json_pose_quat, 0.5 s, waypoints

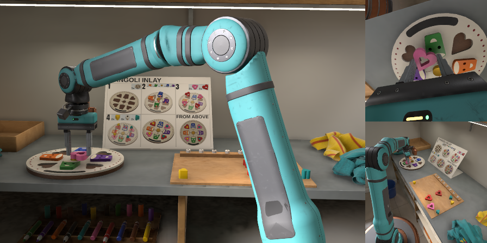R 225 724 64, 0 0 -100, -38 92 0, 51. Camera -779 -64 404, 90 39 -19, 40 -92 2
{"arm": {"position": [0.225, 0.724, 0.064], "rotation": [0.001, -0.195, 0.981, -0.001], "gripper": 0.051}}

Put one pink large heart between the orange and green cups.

{"arm": {"position": [0.182, 0.817, 0.054], "rotation": [0.001, -0.115, 0.993, 0.000], "gripper": 0.042}}
